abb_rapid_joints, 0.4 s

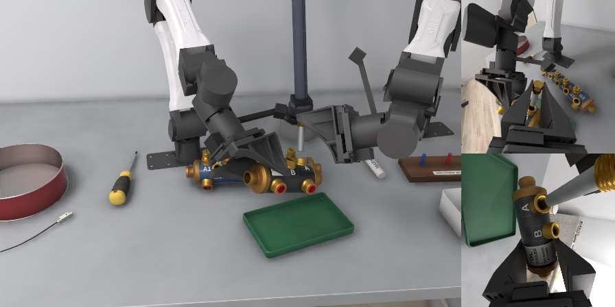R joints 9 -29 145 10 76 70, 359 -171 138, 74 36 -56, 42 39 82, 53. L joints 38 34 70 63 23 71, 290 -103 216, -50 -77 -39, -59 63 -50, 19. Camera 999 -386 636, -82 17 -55, 20 98 0
T_ROB_R: MoveAbsJ [8.7,-29.4,145.2,9.7,75.8,70.4], vmax, fine, tool0;
T_ROB_R: g_MoveTo 52.6;
T_ROB_L: MoveAbsJ [38.4,34.4,70.1,62.7,23.3,71.1], vmax, fine, tool0;
T_ROB_L: g_MoveTo 18.9;

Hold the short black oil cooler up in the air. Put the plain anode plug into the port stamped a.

T_ROB_R: g_MoveTo 42.4;
T_ROB_L: MoveAbsJ [38.1,34.5,71.0,62.1,23.3,70.7], vmax, fine, tool0;
T_ROB_L: g_MoveTo 8.9;
